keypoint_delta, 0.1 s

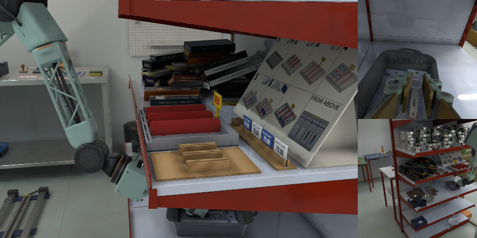R 59 520 836, 89 45 -4, -4 0 -100, 23. Base. Camera 599, 0 29 96, 100 0 0

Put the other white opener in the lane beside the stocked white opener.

R512517499501500500501499500 B500500500
